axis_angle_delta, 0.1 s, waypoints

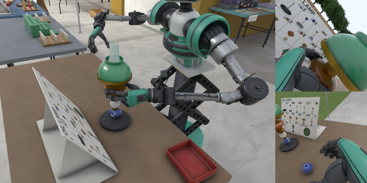R 475 -170 203, -28 64 -72, 92 40 0, 72, tips 15 3 124, 21 90 125, 4 90 125, -12 91 122, -27 92 108. L 515 238 188, 53 -85 -1, -85 -53 0, 85, tips 16 4 125, 24 -95 126, 5 -96 126, -10 -41 57, -21 -41 52. Base. Camera 711 898 618, -34 -76 -55, -92 38 5

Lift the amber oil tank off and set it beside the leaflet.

right position: 0.0 0.0 0.0; rotation: -0.27 -0.93 -0.23 0.3; gripper: 7.2; thumb: 0.0 0.0 0.0; index: 0.0 0.0 0.0; middle: 0.0 -0.1 0.0; ring: 0.0 0.0 0.0; little: 0.0 0.0 0.0
left position: 0.0 0.2 0.0; rotation: 0.00 -0.03 1.00 29.4; gripper: 7.0; thumb: -0.2 -1.1 0.2; index: 0.0 0.7 0.1; middle: 0.1 0.7 0.0; ring: -0.1 -0.3 -0.2; little: 0.0 0.0 -0.1
base: 0.0 0.0 0.0
